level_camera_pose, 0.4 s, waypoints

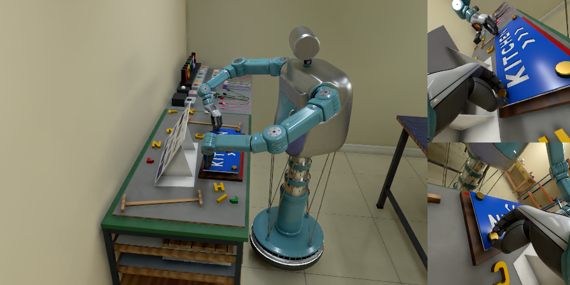R 32 919 1762, 2 100 -3, 57 -3 -82, 15, tips 14 33 123, 24 63 124, 7 63 124. L -7 924 1371, -1 100 4, 21 4 -98, 18, tips 15 -30 124, 23 -64 125, 6 -64 124. Base. Camera 1820, 1 50 86, 100 -2 0
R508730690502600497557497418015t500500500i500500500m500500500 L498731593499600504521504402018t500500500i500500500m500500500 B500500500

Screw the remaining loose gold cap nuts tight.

R508730690502600497556496417001t505504500i499498501m500498501 L498731593499600504521504402004t503471488i498515495m499512495
